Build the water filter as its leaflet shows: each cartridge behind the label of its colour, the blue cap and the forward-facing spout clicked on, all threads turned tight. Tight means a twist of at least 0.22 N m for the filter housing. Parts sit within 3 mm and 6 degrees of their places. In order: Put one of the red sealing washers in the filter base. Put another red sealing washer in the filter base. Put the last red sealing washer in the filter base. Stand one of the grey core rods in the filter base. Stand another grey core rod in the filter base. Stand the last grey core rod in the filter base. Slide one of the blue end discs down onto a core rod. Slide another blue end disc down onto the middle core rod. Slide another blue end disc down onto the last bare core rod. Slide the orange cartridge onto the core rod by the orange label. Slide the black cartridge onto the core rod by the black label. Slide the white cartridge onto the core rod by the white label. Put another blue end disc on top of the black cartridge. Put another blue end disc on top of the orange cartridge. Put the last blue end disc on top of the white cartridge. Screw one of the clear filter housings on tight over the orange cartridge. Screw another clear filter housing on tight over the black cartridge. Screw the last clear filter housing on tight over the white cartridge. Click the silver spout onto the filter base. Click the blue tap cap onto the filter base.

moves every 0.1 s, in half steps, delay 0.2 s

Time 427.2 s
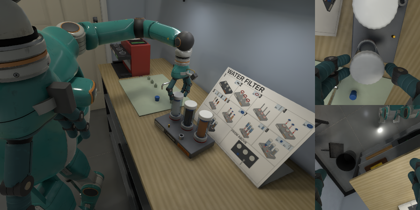C534 R465556292500600499505501600126t500425646i512574647m488574647e417519239 L526602425500600500420500439056t500538645i512464647m488464647e480545484

L500496500
L500474504500496500500
L498450510500490500500t500496500i500504500m500504500
L493444530498470499500t500488500i500512500m500512500
L487454551498448499500t500488500i500512500m500512500
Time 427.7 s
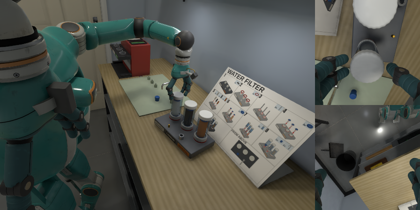C534 R465556292500600499505501600126t500425646i512574647m488574647e417520239 L526600426500600500421500439059t500539645i512462647m488463646e479544484

L483474569498430499500t500488500i500512500m500512500
L482494580499418497500t500496499i500503499m500503499
L480508584499414497500t500489497i500509498m500508498
L480514584499416497500t500498500i500502500m500502500
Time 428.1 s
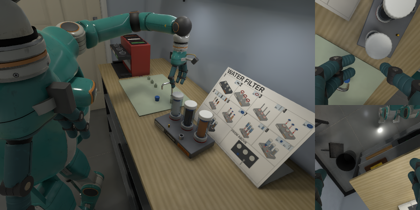C534 R465555292500600499505501600126t500425646i512574647m488574647e417519239 L523590435501600499447500415035t500527645i512474647m488474647e473538491

L479518583499416497500t500491498i500508499m500508499
L480522579501418498500t500502502i500500501m500500501
L485528559501438498500t500496499i500504499m500503499e462488520
L491532538500460500500t500504502i500498501m500497501
